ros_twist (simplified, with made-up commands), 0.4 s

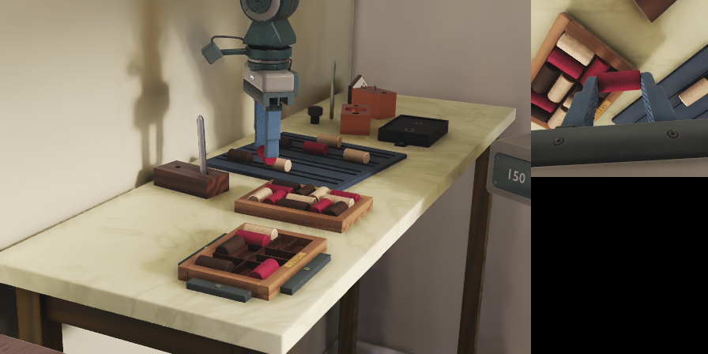R 498 -286 903, 0 0 -100, -32 -95 0, 43. Base. Camera 1238 738 1248, -56 -77 -30, -81 58 2

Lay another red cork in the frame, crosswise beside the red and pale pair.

twist: {linear: {x: 0.115, y: 0.193, z: -0.001}, angular: {x: 0.01, y: 0.00, z: -0.64}}
gripper: {position: 0.037}
cmd_vel: {linear: {x: 0.000, y: 0.000}, angular: {z: 0.000}}
